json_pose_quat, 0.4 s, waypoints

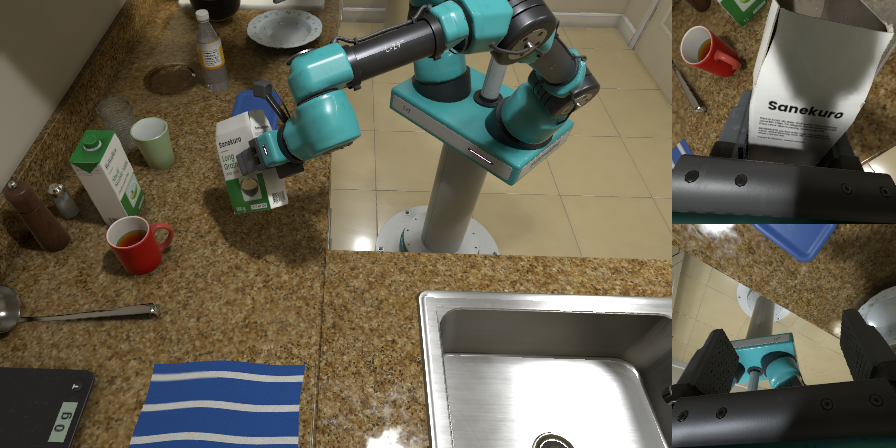R 556 -272 335, 0 0 -100, 0 -100 0, 94. L 817 30 206, 32 -67 -67, -92 -4 -40, 47. Camera 1128 582 792, -42 -46 -78, -74 67 1
{"right": {"position": [0.556, -0.272, 0.335], "rotation": [0.000, -1.000, 0.000, 0.000], "gripper": 0.094}, "left": {"position": [0.817, 0.030, 0.206], "rotation": [0.112, 0.607, -0.683, 0.391], "gripper": 0.047}}

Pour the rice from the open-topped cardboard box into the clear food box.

{"left": {"position": [0.857, 0.060, 0.206], "rotation": [0.202, 0.646, -0.579, 0.455], "gripper": 0.045}}
